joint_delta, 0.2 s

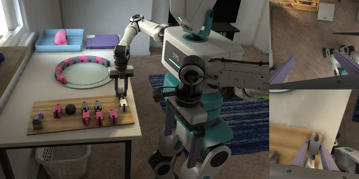R joints 62 86 -81 139 -106 80 154, 273 -319 41, 0 0 -100, -99 15 0, 38. L joints 2 119 15 122 123 -88 35, 319 353 276, 0 0 -100, 0 -100 0, 128. Torso joints 374. Base. Camera 663 817 821, -33 -78 -53, -93 36 3

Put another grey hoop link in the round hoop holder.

R531512535514555539494490 B500500500
